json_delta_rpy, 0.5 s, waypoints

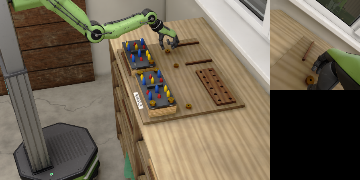R 662 -261 54, 0 0 -100, 96 -27 0, 36, tips 14 21 124, 23 72 125, 6 72 125, -10 40 66. Base. Camera -204 -1736 1060, 33 73 -60, 90 -43 -4

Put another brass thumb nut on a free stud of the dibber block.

{"arm": {"position": {"x": -0.1, "y": -0.2, "z": -20.4}, "rotation": {"roll": -0.1, "pitch": 0.0, "yaw": -0.2}, "thumb": {"thumb_x": 0.0, "thumb_y": 0.1, "thumb_z": 0.0}, "index": {"index_x": 0.0, "index_y": -0.5, "index_z": 0.0}, "middle": {"middle_x": 0.0, "middle_y": 0.1, "middle_z": -0.1}, "ring": {"ring_x": 0.0, "ring_y": 0.0, "ring_z": 0.1}}, "base": {"forward": 0.2, "left": 0.0, "turn_left": 0.0}}
